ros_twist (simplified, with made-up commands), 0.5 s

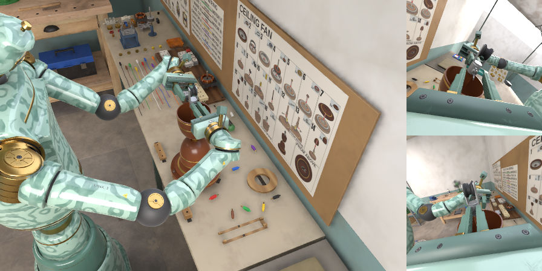R 556 -30 372, -7 100 2, 100 7 -1, 10. L 554 37 365, 1 -100 1, -95 0 32, 38. Base. Camera 250 -867 1103, 26 67 -70, 93 -37 -1

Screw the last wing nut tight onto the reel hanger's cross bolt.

right_twist: {linear: {x: 0.000, y: 0.000, z: 0.000}, angular: {x: 0.00, y: 0.00, z: 0.00}}
right_gripper: {position: 0.000}
left_twist: {linear: {x: -0.001, y: 0.002, z: 0.000}, angular: {x: 0.00, y: 1.51, z: -0.02}}
left_gripper: {position: 0.038}
cmd_vel: {linear: {x: 0.000, y: 0.000}, angular: {z: 0.000}}
